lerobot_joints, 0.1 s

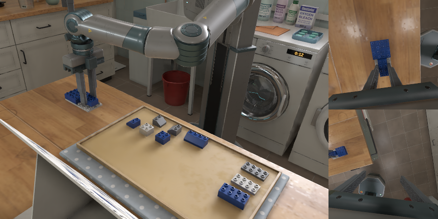R joints 99 30 -85 88 -82 99 -120, 655 -151 1113, 0 0 -100, 0 -100 0, 128. L joints 69 33 -70 84 72 -96 -18, 684 230 894, 0 1 -100, -90 -44 0, 31. Torso joints 736. Base. Camera 848 1099 1390, -40 -75 -53, -89 45 4
{"right_j1.pos": 99.2, "right_j2.pos": 29.5, "right_j3.pos": -85.3, "right_j4.pos": 88.4, "right_j5.pos": -82.4, "right_j6.pos": 99.1, "right_j7.pos": -120.1, "right_grip.pos": 100, "left_j1.pos": 69.3, "left_j2.pos": 33.4, "left_j3.pos": -69.8, "left_j4.pos": 83.7, "left_j5.pos": 71.6, "left_j6.pos": -96.3, "left_j7.pos": -17.8, "left_grip.pos": 24, "t1.pos": 735.8, "forward.pos": 0.0, "left.pos": 0.0, "turn_left.pos": 0.0}

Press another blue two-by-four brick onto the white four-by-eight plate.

{"right_j1.pos": 99.2, "right_j2.pos": 29.5, "right_j3.pos": -85.3, "right_j4.pos": 88.4, "right_j5.pos": -82.4, "right_j6.pos": 99.1, "right_j7.pos": -120.1, "right_grip.pos": 100, "left_j1.pos": 69.0, "left_j2.pos": 33.4, "left_j3.pos": -69.9, "left_j4.pos": 83.5, "left_j5.pos": 71.3, "left_j6.pos": -95.9, "left_j7.pos": -18.0, "left_grip.pos": 14, "t1.pos": 735.8, "forward.pos": 0.0, "left.pos": 0.0, "turn_left.pos": 0.0}
